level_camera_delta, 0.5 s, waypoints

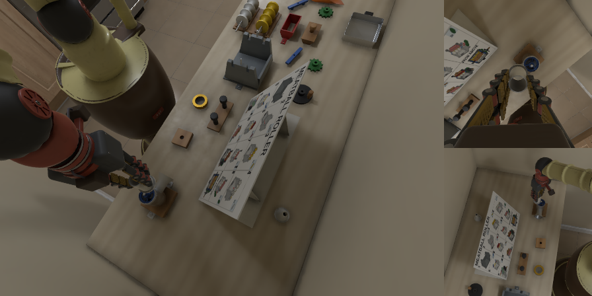R -242 446 97, 2 100 -1, -93 1 -36, 31. Base. Camera 698, -9 93 35, 99 10 0

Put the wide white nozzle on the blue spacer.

R462574484500505501469 B500500500
